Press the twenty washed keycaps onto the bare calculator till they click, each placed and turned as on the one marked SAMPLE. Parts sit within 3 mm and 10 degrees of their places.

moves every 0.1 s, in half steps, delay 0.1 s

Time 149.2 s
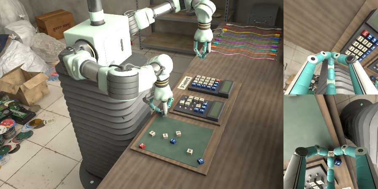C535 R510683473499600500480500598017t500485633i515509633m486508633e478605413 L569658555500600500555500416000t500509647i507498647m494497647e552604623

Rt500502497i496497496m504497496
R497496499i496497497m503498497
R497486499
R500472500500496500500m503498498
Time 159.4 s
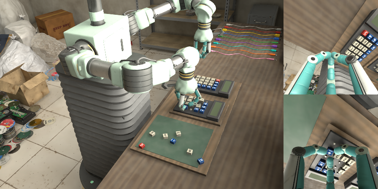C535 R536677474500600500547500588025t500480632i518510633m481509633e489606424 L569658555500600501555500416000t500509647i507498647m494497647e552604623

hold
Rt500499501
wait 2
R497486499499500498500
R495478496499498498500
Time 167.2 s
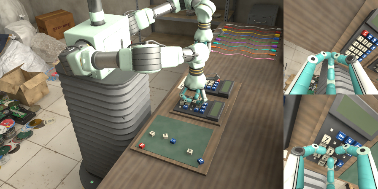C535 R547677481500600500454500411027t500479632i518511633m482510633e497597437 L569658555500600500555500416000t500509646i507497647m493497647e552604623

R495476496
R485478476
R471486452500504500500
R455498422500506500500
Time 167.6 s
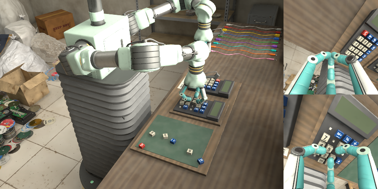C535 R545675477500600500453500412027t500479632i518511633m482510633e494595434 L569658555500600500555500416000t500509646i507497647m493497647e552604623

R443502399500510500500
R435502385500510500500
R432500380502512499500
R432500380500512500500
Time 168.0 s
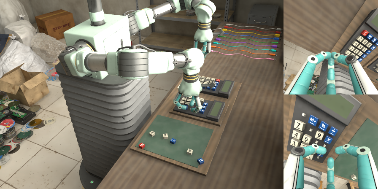C535 R535675459500600500448501414027t500479632i518511633m482510633e483594421 L569658555500600501555500416000t500509646i507497647m493497647e552604623

R432502380500512500500
R432504380500512500500
R432506380500512500500e410502440 Lt500497498
R432508380500510500500
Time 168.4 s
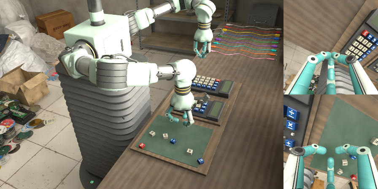C535 R525676439501600500443501418027t500479632i518511633m482510633e467594409 L569658555500600500555500416000t500509646i506497647m493497646e552604623

R435508385500510500500
R452508417
R473506455
R490504485498502501500
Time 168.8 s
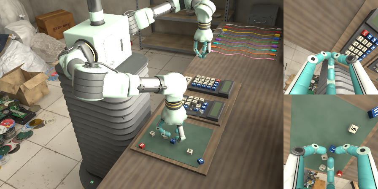C535 R518678427501600501440501420027t500479632i518511633m482510633e455595402 L569658555500600501555500416000t500509646i506498646m493497646e552604623

hold
R498498501 Lm505503498
hold
hold
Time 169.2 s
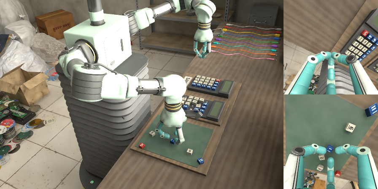C535 R518678426500600500439500421027t500479632i518511633m482510633e455595402 L569658555500600501555500416000t500509646i507498646m494498647e552604623

R496508502
R497518504500502500500
R497524504
R497522504
R496514502
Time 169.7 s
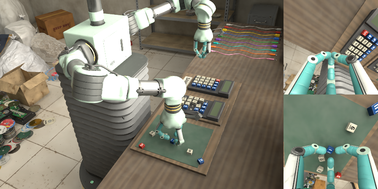C535 R518681427500600500439500421027t500479632i518511633m482510633e456597402 L569658555500600501555500416000t500509646i507498646m494498647e552604623

hold
hold
Rt500504500i496498499m504498500
Rt500505500i495497499
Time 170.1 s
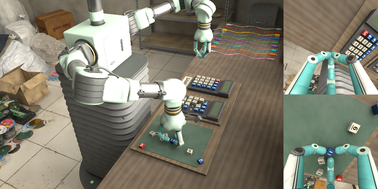C535 R518682427500600500439500421023t500481632i517510633m483510633e456598402 L569658555500600501555500416000t500509646i507498646m494498647e552604623

Ri495497500m505498500
Rt500504500i496497500m505498500
Rt500503500i496498500m504497500
Rt500499500i499500499m501499499
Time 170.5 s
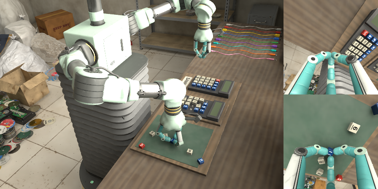C535 R518682427500600500439500421017t500484633i514508634m486508634e456598402 L569658555500600501555500416000t500509646i507498646m494498647e552604623

Rt500501498i496498497m504498497
Rt500502498i495497496m505497496
hold
R498488501
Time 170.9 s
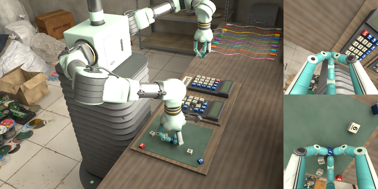C535 R518682427500600500439500421017t500483632i514508633m486507633e456598402 L569658555500600501555500416000t500509646i507498646m494498647e552604623

R500474504
R510454522500498500500t500503498
R522444545500496500500m505498497
R540450576500492500500
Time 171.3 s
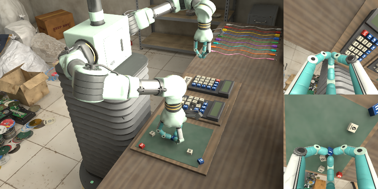C535 R519677430500600500439500421017t500483632i514508633m486507633e458595403 L569658555500600501555501416000t500509646i507498646m494498647e552604623

R551466597500490500500
R559482611500488500500
R562492617500486500500
R562496617500486500500
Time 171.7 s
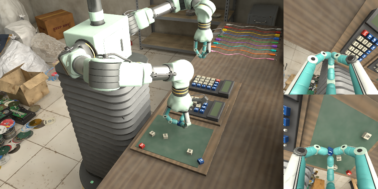C535 R530673448500600500445500416017t500483632i514508633m486507633e471592411 L569658555500600501555500416000t500509646i507498646m494498647e552604623

R562500617500486500500
R560500618502486499500
R556500611502488499500
R540500581502492499500
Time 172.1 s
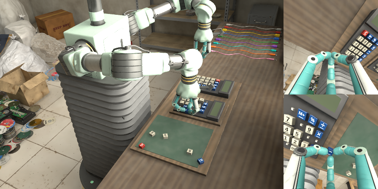C535 R540673467500600500452500412017t500483632i514508633m486507633e485593424 L569658555500600501555500416000t500509646i507498646m494498647e552604623

Lt500496498
R506500515
hold
Lm504503497
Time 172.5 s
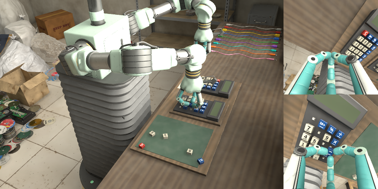C535 R542674470500600500452500412017t500483632i514508633m486507633e489594428 L569658555500600501555500416000t500509646i507498646m494498647e552604623

Lt500496499
hold
hold
Lt500496498
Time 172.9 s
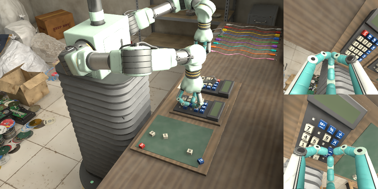C535 R542674471500600500453500412017t500483632i514508633m486507633e489594428 L569658555500600500555500416000t500509647i506498646m493498647e552604623

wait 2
R495506498499498498500
R495514498
R495520498
R496518497t500502499i496498498m504498498
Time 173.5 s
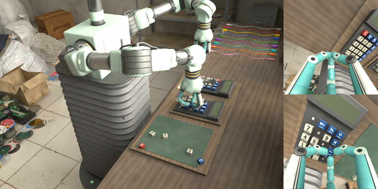C535 R542675470500600500453500412017t500483632i514508633m486507633e489595428 L569658555500600500555500416000t500509646i506497646m493498647e552604623

R496512497t500501499i499499499m501499499
R497506499t500499500i501500500m499500500
Rt500498500i502501500m498501500
Rt500496500i503502500m497502500
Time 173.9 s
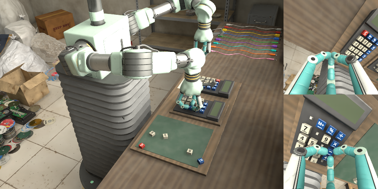C535 R541677470500600500453500412018t500483632i515508633m485507633e490596427 L569658555500600501555500416000t500509646i506497646m493498647e552604623

Ri504503500m496503500
hold
hold
Rm500501500
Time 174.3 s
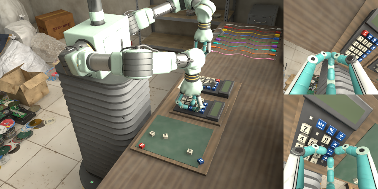C535 R542678470500600500453500412026t500479632i518510633m482510633e490596427 L569658555500600500555500416000t500509646i506497646m493498647e552604623

hold
hold
Li496502497
R497492499
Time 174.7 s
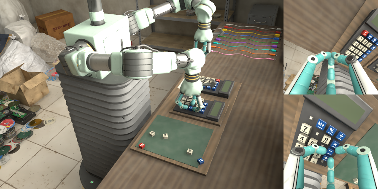C535 R542678470500600500453500412026t500479632i518510633m482511633e490596427 L569658555500600500555500416000t500509646i506497646m493498647e552604623

R497480499
R488476491 Li495502498
R474482473
R454492450500498500500 Li495503498
